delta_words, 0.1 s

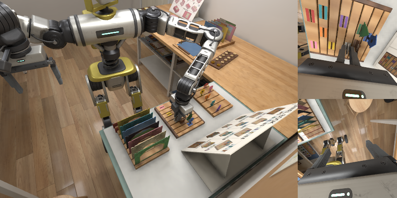R -352 360 392, 0 100 0, -92 0 -38, 110. L 158 645 478, 0 100 0, 50 0 -87, 14. Base. Camera 700, 1 73 68, 100 -2 0

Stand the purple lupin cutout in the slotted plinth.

L up 11 B500500500
